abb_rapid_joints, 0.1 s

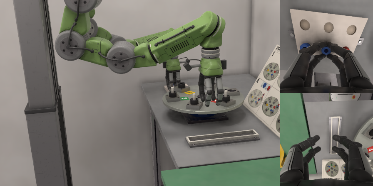R joints 12 -19 79 55 116 152 13, 474 -283 183, 0 0 -100, -1 100 0, 34, tips 19 -25 146, 18 25 146, -18 24 147, -18 -25 147. L joints 22 -10 52 53 140 118 -147, 468 359 32, -1 0 -100, 8 -100 0, 0, tips 19 7 148, 18 -9 148, -18 -8 148, -18 9 148. Torso joints 818. Base. Camera 111 -1532 645, 9 94 -31, 99 -12 -6
T_ROB_R: MoveAbsJ [12.3,-18.7,78.5,54.5,116.1,152.5,13.3], vmax, fine, tool0;
T_ROB_R: g_MoveTo 33.5;
T_ROB_R: Set_thumb [18.6,-24.9,146.5];
T_ROB_R: Set_index [18.4,24.7,146.4];
T_ROB_R: Set_middle [-18.4,24.4,146.6];
T_ROB_R: Set_ring [-18.4,-24.6,146.9];
T_ROB_L: MoveAbsJ [22.5,-9.6,52.5,52.9,140.0,118.1,-147.4], vmax, fine, tool0;
T_ROB_L: g_MoveTo 0.0;
T_ROB_L: Set_thumb [18.9,6.9,148.1];
T_ROB_L: Set_index [18.4,-8.9,148.0];
T_ROB_L: Set_middle [-18.4,-8.3,148.0];
T_ROB_L: Set_ring [-18.4,8.7,147.7];
Set_torso [818.2];
Set_base [0.0,0.0,0.0];

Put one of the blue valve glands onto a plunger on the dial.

T_ROB_R: Set_thumb [18.6,-25.0,146.4];
T_ROB_R: Set_index [18.4,25.6,146.8];
T_ROB_R: Set_middle [-18.4,25.0,146.7];
T_ROB_R: Set_ring [-18.4,-24.3,146.9];
T_ROB_L: MoveAbsJ [22.4,-10.0,53.4,53.1,139.3,119.2,-148.1], vmax, fine, tool0;
T_ROB_L: Set_thumb [18.9,-1.1,144.1];
T_ROB_L: Set_index [18.4,1.1,143.0];
T_ROB_L: Set_middle [-18.4,2.7,143.0];
T_ROB_L: Set_ring [-18.4,-0.3,143.7];
Set_base [0.1,0.1,0.0];
